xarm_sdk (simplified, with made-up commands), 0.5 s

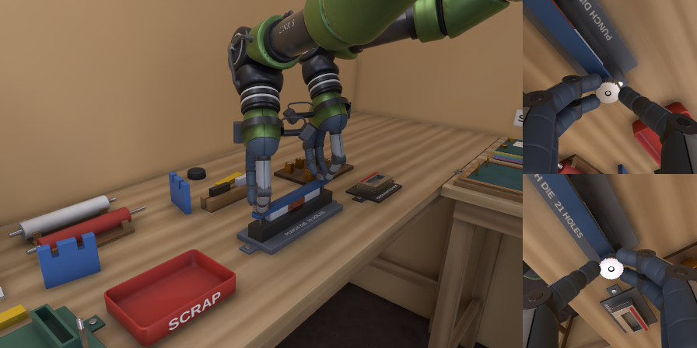R 521 -95 80, 1 1 -100, 90 -43 0, 16, tips 0 -18 145, 12 15 146, -12 17 146. L 521 89 80, 1 0 -100, -74 67 -1, 17, tips 0 17 144, 12 -17 146, -12 -17 145. Base. Camera 121 535 368, 62 -69 -37, -75 -67 0
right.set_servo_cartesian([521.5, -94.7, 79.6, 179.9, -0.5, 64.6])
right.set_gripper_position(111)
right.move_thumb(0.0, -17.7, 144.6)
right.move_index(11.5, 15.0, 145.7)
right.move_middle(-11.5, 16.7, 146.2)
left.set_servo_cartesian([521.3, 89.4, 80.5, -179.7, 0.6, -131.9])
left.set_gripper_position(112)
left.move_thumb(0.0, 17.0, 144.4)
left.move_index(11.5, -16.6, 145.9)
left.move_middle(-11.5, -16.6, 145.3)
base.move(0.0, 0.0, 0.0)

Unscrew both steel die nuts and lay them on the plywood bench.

right.set_servo_cartesian([522.1, -97.5, 79.7, 179.6, 0.0, 137.7])
right.set_gripper_position(13)
right.move_thumb(0.0, -5.9, 140.5)
right.move_index(11.5, 7.9, 143.3)
right.move_middle(-11.5, 8.6, 143.7)
left.set_servo_cartesian([521.4, 86.1, 80.5, -180.1, 0.0, -59.4])
left.set_gripper_position(11)
left.move_thumb(0.0, 6.9, 141.0)
left.move_index(11.5, -9.6, 143.8)
left.move_middle(-11.5, -11.7, 144.0)
base.move(0.0, 0.1, 0.0)
